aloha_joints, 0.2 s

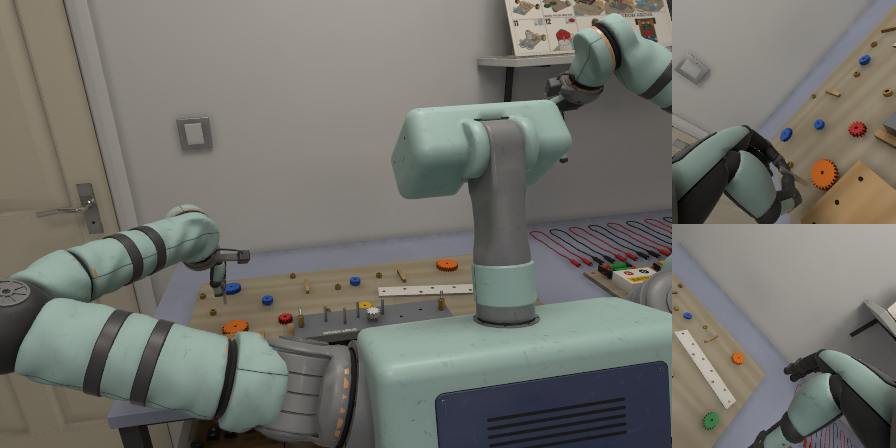R joints 145 90 -75 106 -120 122 -172, 460 -256 1189, 0 0 -100, 100 0 0, 81, tips 13 -10 103, 18 89 104, 3 90 105. L joints 75 118 -50 127 102 -60 61, 491 364 965, 9 0 -100, -100 1 -9, 0, tips 15 -31 90, 16 -44 92, 6 -37 55. Torso joints 125. Base. Camera -299 228 1382, 93 -11 -36, -14 -99 -6
[1.313, 2.058, -0.876, 2.225, 1.772, -1.043, 1.057, 0.00, 0.015, -0.031, 0.090, 0.016, -0.044, 0.092, 0.006, -0.037, 0.055, 2.527, 1.564, -1.304, 1.851, -2.088, 2.133, -3.007, 1.00, 0.013, -0.010, 0.103, 0.018, 0.089, 0.104, 0.003, 0.090, 0.105, 0.125, 0.000, 0.000, 0.000]

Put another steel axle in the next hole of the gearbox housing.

[1.335, 1.924, -0.771, 2.319, 1.740, -1.259, 1.328, 0.01, 0.015, -0.034, 0.088, 0.017, -0.041, 0.090, 0.006, -0.037, 0.055, 2.527, 1.563, -1.304, 1.851, -2.088, 2.133, -3.007, 1.00, 0.013, -0.010, 0.103, 0.018, 0.089, 0.104, 0.003, 0.090, 0.105, 0.125, 0.000, 0.000, 0.000]
